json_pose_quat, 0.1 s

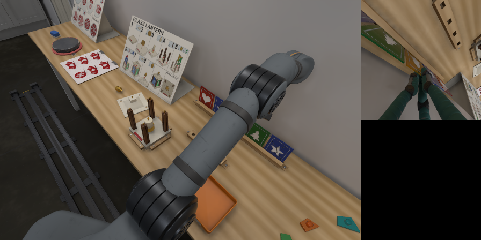R 674 -253 902, 20 30 -93, -82 57 1, 8. Base. Camera 81 -139 1490, 64 14 -76, 24 -97 2
{"arm": {"position": [0.674, -0.253, 0.902], "rotation": [0.162, -0.456, 0.871, 0.088], "gripper": 0.008}, "base": [0.000, 0.000, 0.000]}

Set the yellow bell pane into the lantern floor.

{"arm": {"position": [0.674, -0.253, 0.918], "rotation": [0.163, -0.456, 0.871, 0.087], "gripper": 0.000}}
